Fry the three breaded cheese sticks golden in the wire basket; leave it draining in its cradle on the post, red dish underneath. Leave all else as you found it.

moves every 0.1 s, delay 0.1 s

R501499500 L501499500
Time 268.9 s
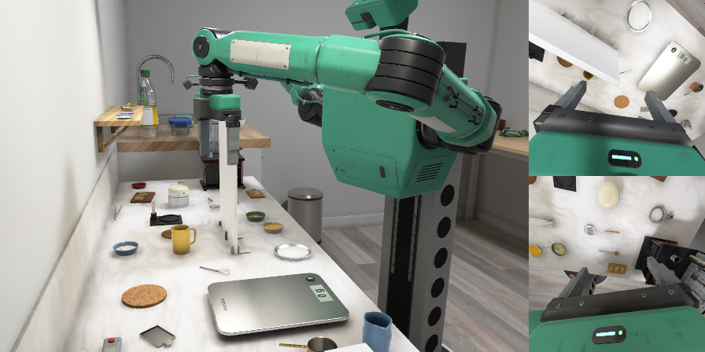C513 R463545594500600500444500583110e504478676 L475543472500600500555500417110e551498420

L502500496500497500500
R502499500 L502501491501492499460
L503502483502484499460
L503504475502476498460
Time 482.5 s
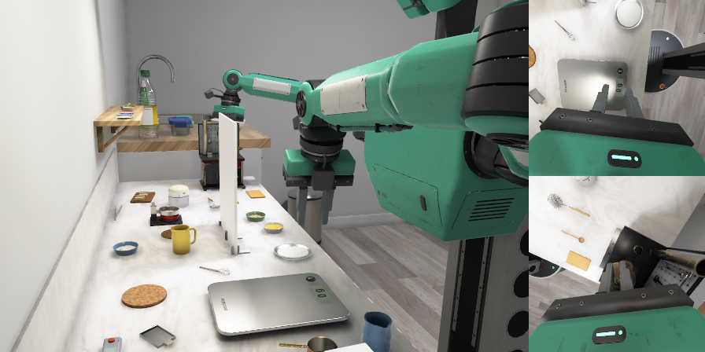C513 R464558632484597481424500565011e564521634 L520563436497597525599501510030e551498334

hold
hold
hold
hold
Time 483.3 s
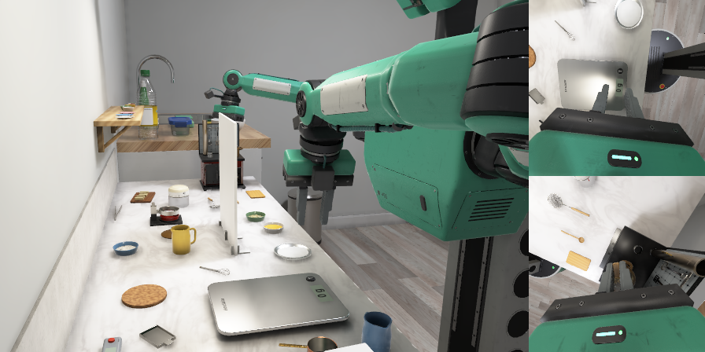C513 R464558632484597481424500565011e564521634 L520563436497597525599501510030e551498334

hold
hold
hold
hold
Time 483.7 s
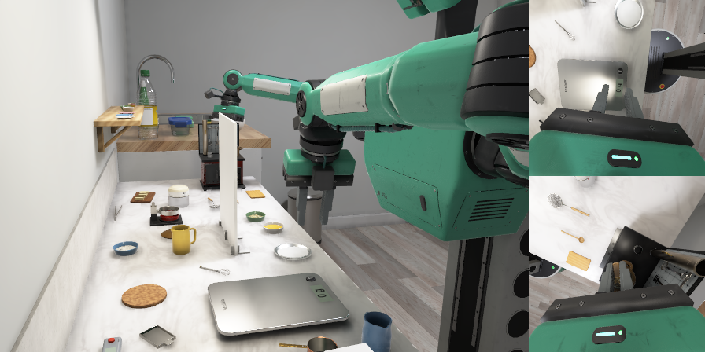C513 R464558632484597481424500565011e564521634 L520563436497597525599501510030e551498334

hold
hold
hold
hold
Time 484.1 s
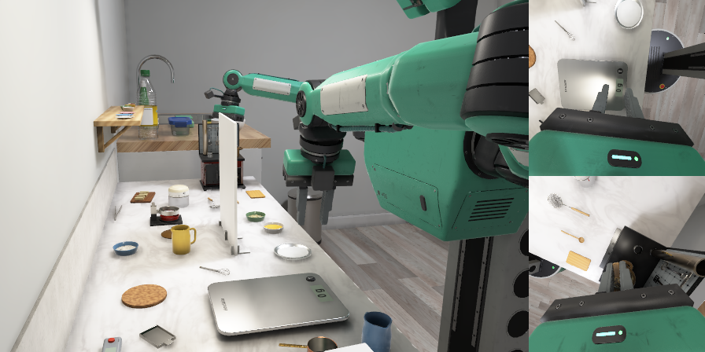C513 R464558632484597481424500565011e564521634 L520563436497597525599501510030e551498334

hold
hold
hold
hold
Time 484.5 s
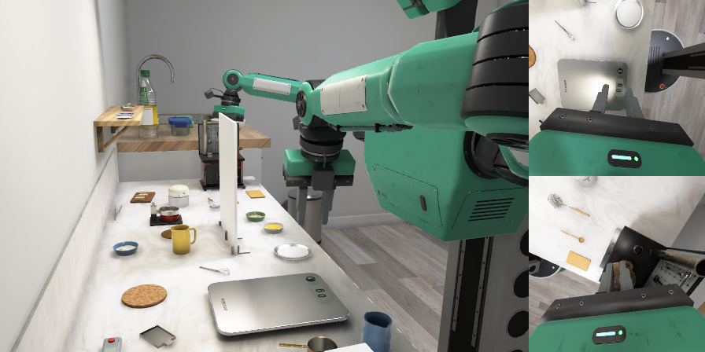C513 R464558632484597481424500565011e564521634 L520563436497597525599501510030e551498334

hold
hold
hold
hold
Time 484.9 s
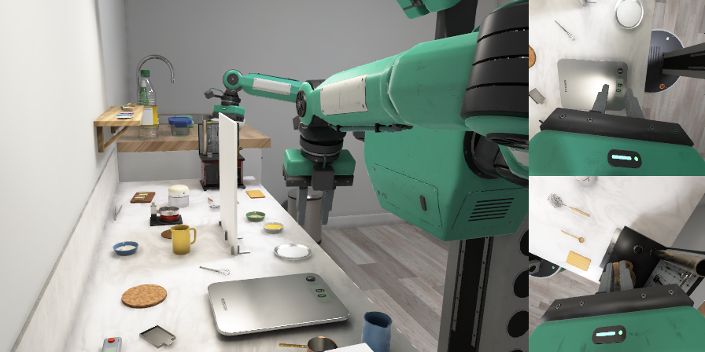C513 R464558632484597481424500565011e564521634 L520563436497597525599501510030e551498334

hold
hold
hold
hold
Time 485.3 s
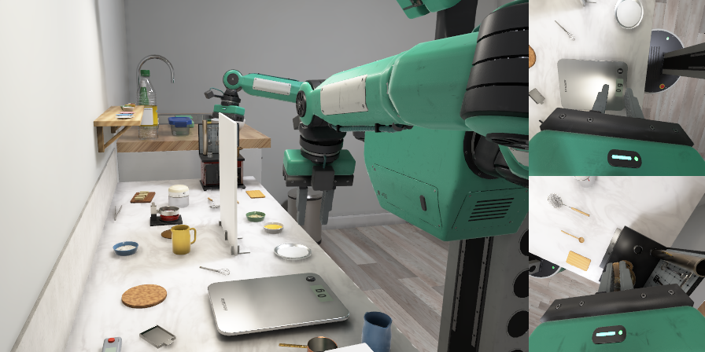C513 R464558632484597481424500565011e564521634 L520563436497597525599501510030e551498334

hold
hold
hold
hold
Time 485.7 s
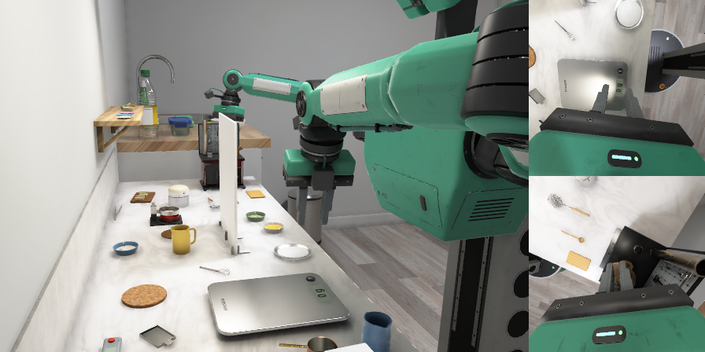C513 R464558632484597481424500565011e564521634 L520563436497597525599501510030e551498334

hold
hold
hold
hold
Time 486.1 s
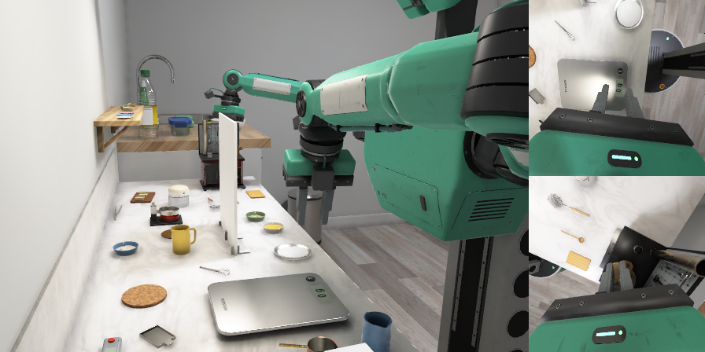C513 R464558632484597481424500565011e564521634 L520563436497597525599501510030e551498334

hold
hold
hold
hold
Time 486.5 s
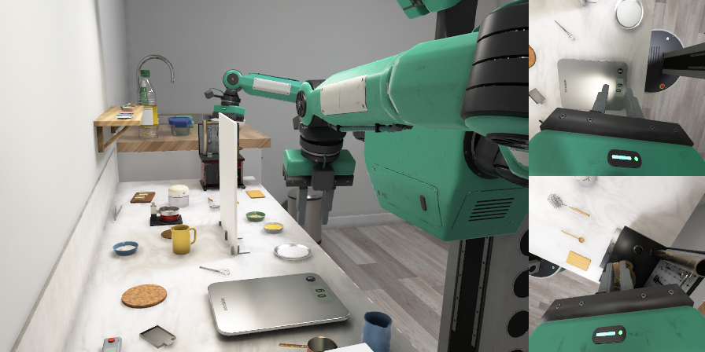C513 R464558632484597481424500565011e564521634 L520563436497597525599501510030e551498334

hold
hold
hold
hold
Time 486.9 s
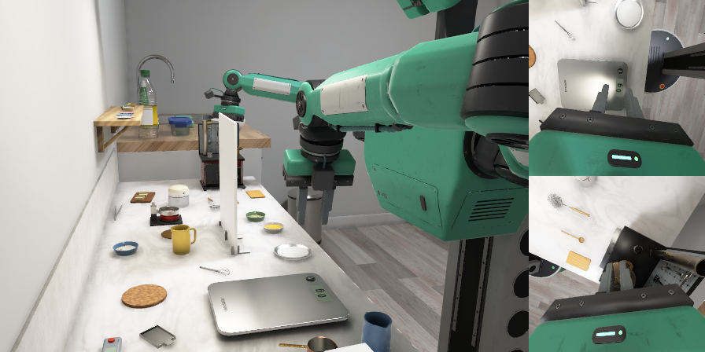C513 R464558632484597481424500565011e564521634 L520563436497597525599501510030e551498334

hold
hold
hold
hold
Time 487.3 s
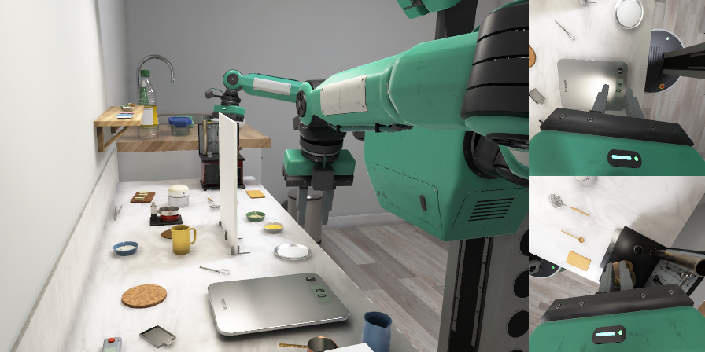C513 R464558632484597481424500565011e564521634 L520563436497597525599501510030e551498334

hold
hold
hold
hold
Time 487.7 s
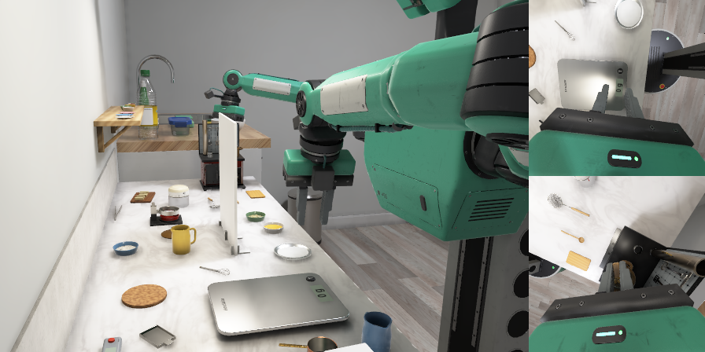C513 R464558632484597481424500565011e564521634 L520563436497597525599501510030e551498334

hold
hold
hold
hold
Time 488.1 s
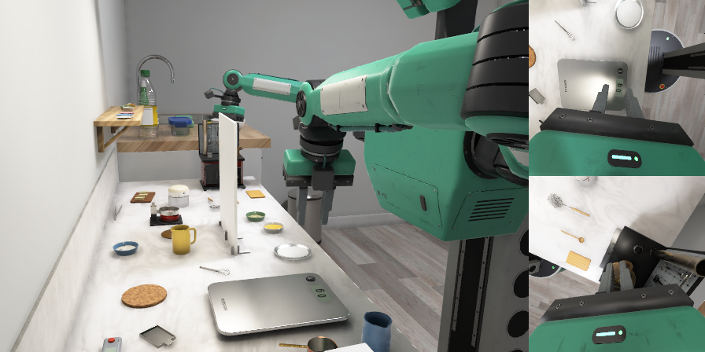C513 R464558632484597481424500565011e564521634 L520563436497597525599501510030e551498334

hold
hold
hold
hold
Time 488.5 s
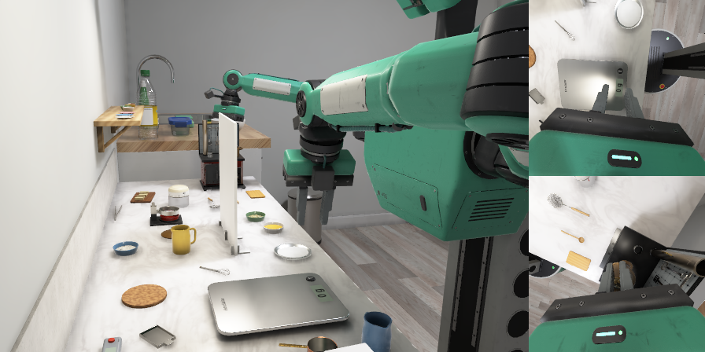C513 R464558632484597481424500565011e564521634 L520563436497597525599501510030e551498334

hold
hold
hold
hold
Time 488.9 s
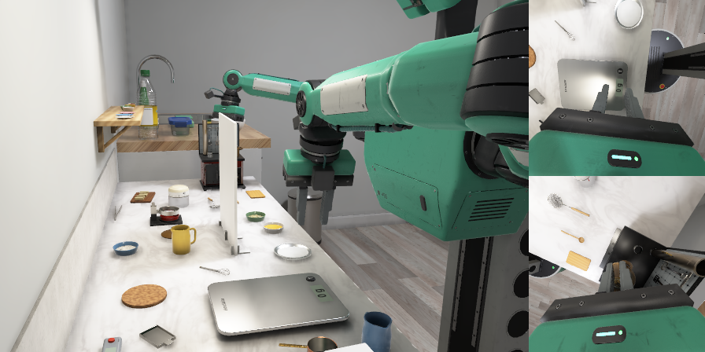C513 R464558632484597481424500565011e564521634 L520563436497597525599501510030e551498334

hold
hold
hold
hold
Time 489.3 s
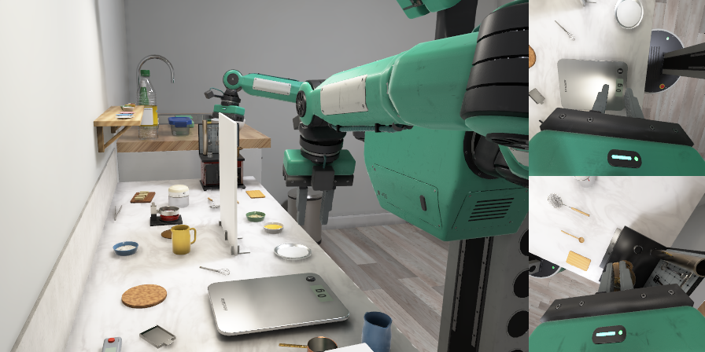C513 R464558632484597481424500565011e564521634 L520563436497597525599501510030e551498334

hold
hold
hold
hold
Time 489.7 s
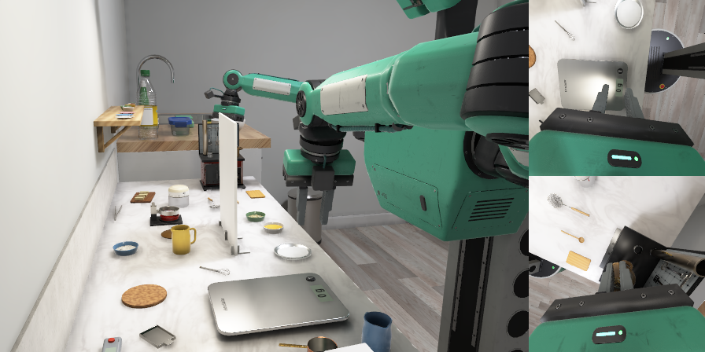C513 R464558632484597481424500565011e564521634 L520563436497597525599501510030e551498334

hold
hold
hold
hold
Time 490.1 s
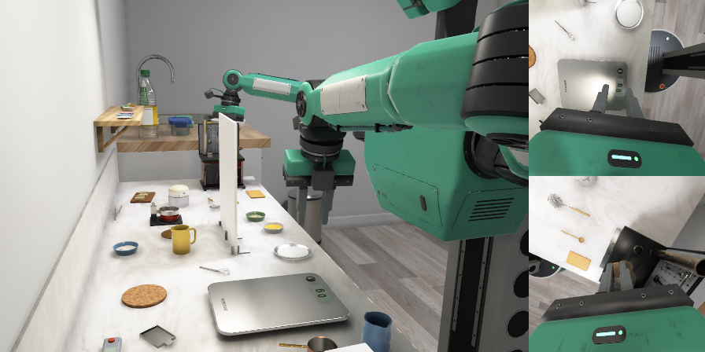C513 R464558632484597481424500565011e564521634 L520563436497597525599501510030e551498334

hold
hold
hold
hold
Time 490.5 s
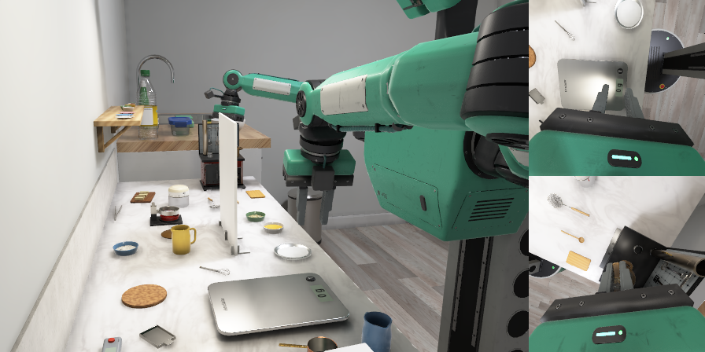C513 R464558632484597481424500565011e564521634 L520563436497597525599501510030e551498334

hold
hold
hold
hold
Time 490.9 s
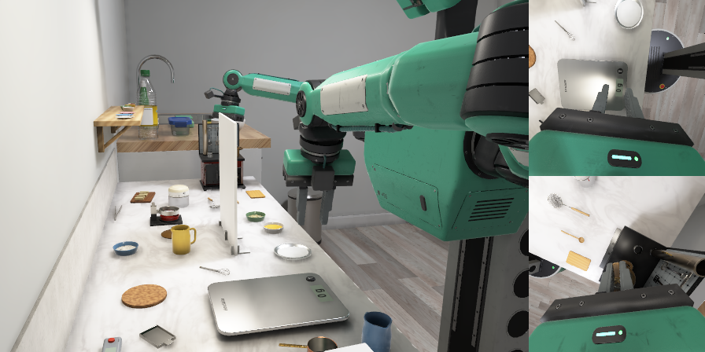C513 R464558632484597481424500565011e564521634 L520563436497597525599501510030e551498334

hold
hold
hold
hold
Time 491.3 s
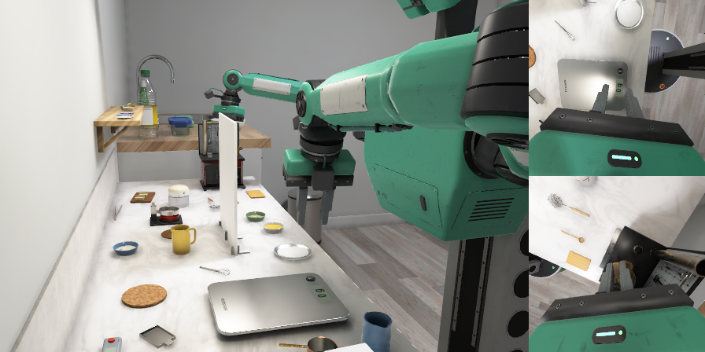C513 R464558632484597481424500565011e564521634 L520563436497597525599501510030e551498334

hold
hold
hold
hold
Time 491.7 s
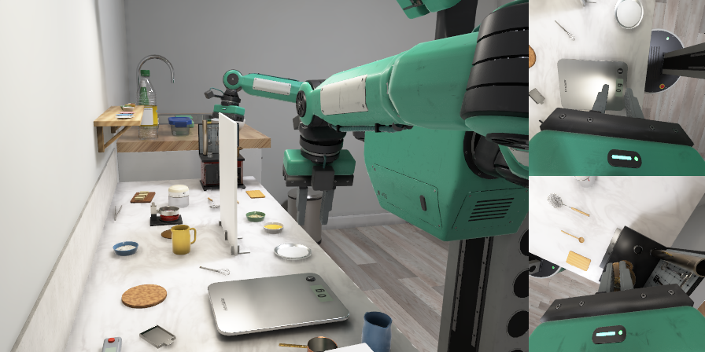C513 R464558632484597481424500565011e564521634 L520563436497597525599501510030e551498334

hold
hold
hold
hold
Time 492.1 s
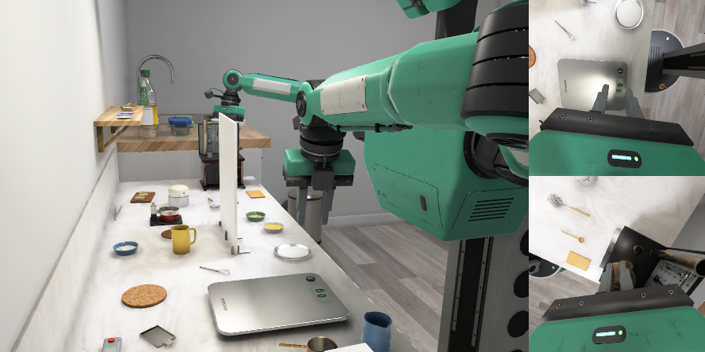C513 R464558632484597481424500565011e564521634 L520563436497597525599501510030e551498334

hold
hold
hold
hold
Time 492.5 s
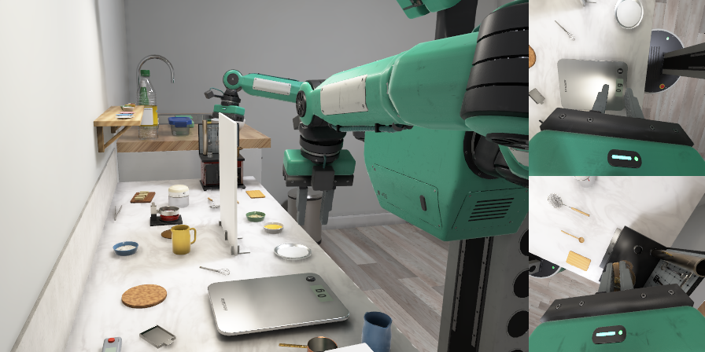C513 R464558632484597481424500565011e564521634 L520563436497597525599501510030e551498334

hold
hold
hold
hold
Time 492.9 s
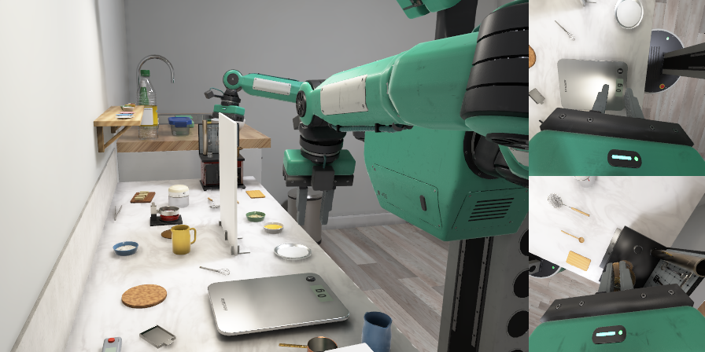C513 R464558632484597481424500565011e564521634 L520563436497597525599501510030e551498334

hold
hold
hold
hold
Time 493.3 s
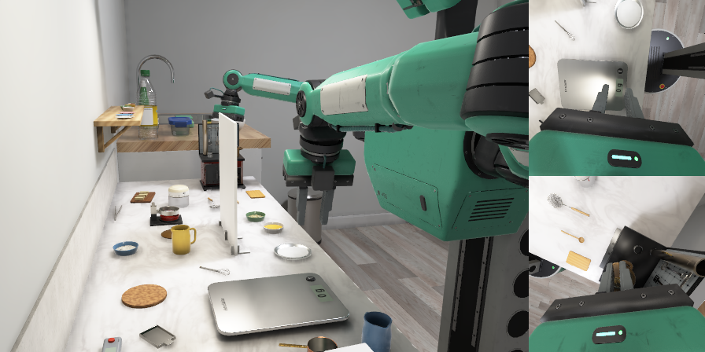C513 R464558632484597481424500565011e564521634 L520563436497597525599501510030e551498334

hold
hold
hold
hold
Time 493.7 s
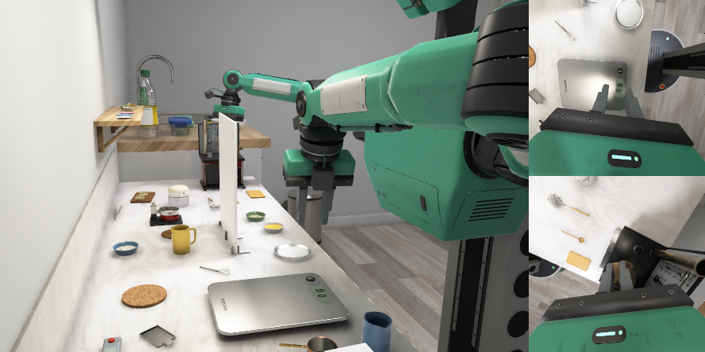C513 R464558632484597481424500565011e564521634 L520563436497597525599501510030e551498334

hold
hold
hold
hold
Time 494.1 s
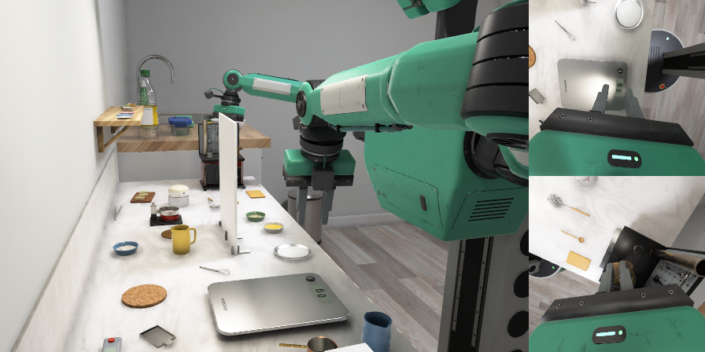C513 R464558632484597481424500565011e564521634 L520563436497597525599501510030e551498334

hold
hold
hold
hold
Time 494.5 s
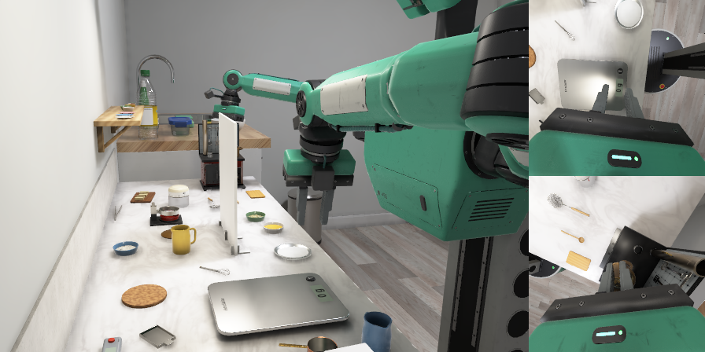C513 R464558632484597481424500565011e564521634 L520563436497597525599501510030e551498334

hold
hold
hold
hold
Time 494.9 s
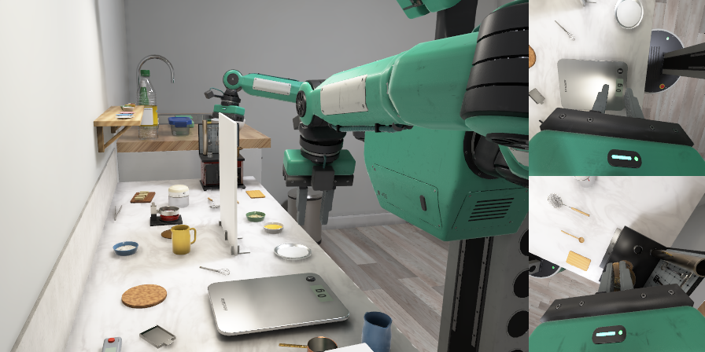C513 R464558632484597481424500565011e564521634 L520563436497597525599501510030e551498334

hold
hold
hold
hold
